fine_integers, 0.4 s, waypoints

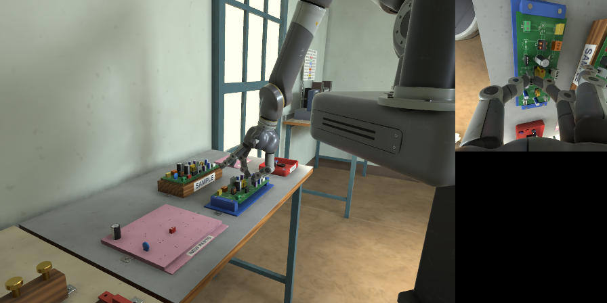R 580 113 76, 17 18 -97, 69 67 25, 3, tips 0 -15 175, 30 103 173, 0 12 177, -30 95 176. Base. Camera -321 455 419, 93 -26 -26, -27 -96 1
57985,11253,7606,11786,27916,3615,335,0,-1462,17491,3034,10296,17344,0,1202,17726,-3034,9483,17624,0,0,0

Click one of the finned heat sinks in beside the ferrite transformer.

57961,11260,6609,11826,27861,3614,0,0,730,16366,3034,10788,17007,0,-2197,15772,-3034,9474,17631,19,2,4
